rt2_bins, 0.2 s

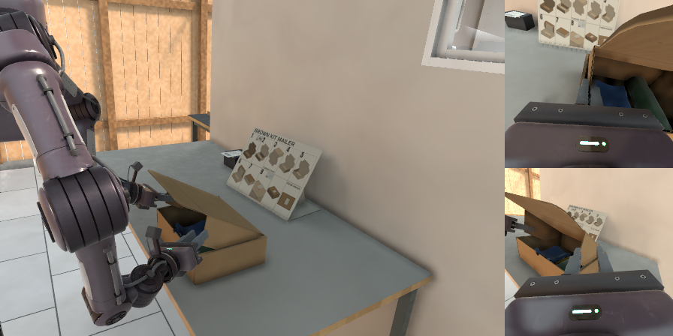R 402 -198 983, 83 56 3, 53 -80 29, 29. L 459 138 931, 94 3 -33, 6 -99 9, 3. Base. Camera 76 -923 1461, 52 78 -34, 85 -53 6

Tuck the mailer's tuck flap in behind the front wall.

0 130 126 133 119 114 147 189 128 128 128 128 128 128 247 128 128 128
